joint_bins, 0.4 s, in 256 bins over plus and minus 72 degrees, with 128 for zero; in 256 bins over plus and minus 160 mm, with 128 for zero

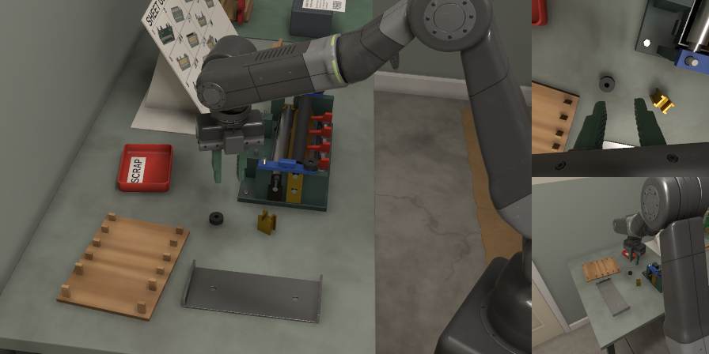R joints -21 41 72 0 67 62, 603 139 113, 0 0 -100, -66 -75 0, 30. Torso joints 438. Base. Camera 2 912 901, 44 -64 -63, -80 -59 5

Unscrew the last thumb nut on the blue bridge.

134 117 138 128 128 205 70 128 128 128 128
